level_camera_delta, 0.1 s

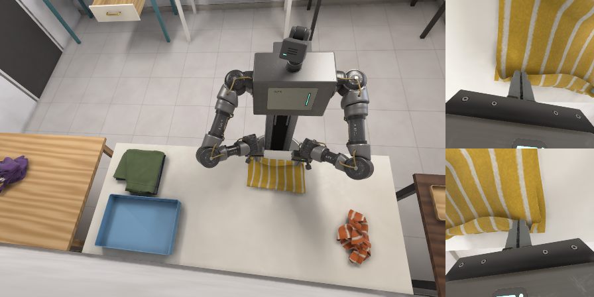R 37 1428 591, 17 98 -11, -97 18 13, 2. L 269 1429 550, -18 98 -7, -98 -17 13, 2. Base. Camera 2270, -11 90 43, 99 12 0

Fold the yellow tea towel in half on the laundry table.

R499496495500500500498 L499496495500500500498 B500500500
